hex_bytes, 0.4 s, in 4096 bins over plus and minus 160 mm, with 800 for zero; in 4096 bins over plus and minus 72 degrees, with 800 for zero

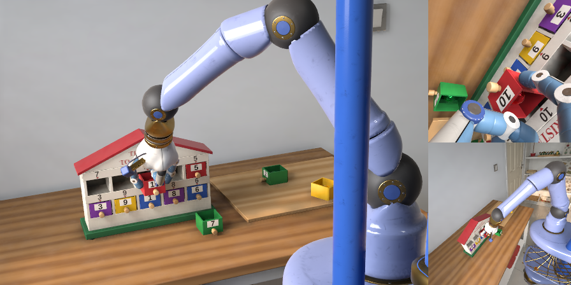R -160 549 1345, -15 89 44, -30 -46 83, 49, tips 0 29 102, 31 15 149, -30 15 149. Base. Camera 683, -2 32 95, 100 5 0

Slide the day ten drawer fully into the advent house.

801913898800800800C30800800800800800800800800800800800800
